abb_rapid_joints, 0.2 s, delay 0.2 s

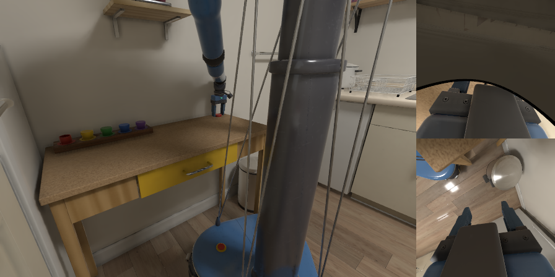R joints 22 -7 117 2 -104 -111, 382 -330 820, 10 0 -99, 99 -1 10, 70. L joints -27 47 27 -3 -72 45, 622 -44 776, 8 3 -100, 29 -96 0, 60. Torso joints 672. Base. Camera -542 400 1078, 89 -29 -36, -31 -95 -2
T_ROB_R: MoveAbsJ [22.3,-7.4,116.8,2.4,-104.1,-111.2], vmax, fine, tool0;
T_ROB_R: g_MoveTo 69.9;
T_ROB_L: MoveAbsJ [-26.8,47.4,27.5,-3.5,-71.7,44.9], vmax, fine, tool0;
T_ROB_L: g_MoveTo 60.5;
Set_torso [672.1];
Set_base [0.0,0.0,0.0];

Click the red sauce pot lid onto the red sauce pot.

T_ROB_L: MoveAbsJ [-26.7,47.6,26.6,-3.0,-70.8,44.6], vmax, fine, tool0;
T_ROB_L: g_MoveTo 54.5;
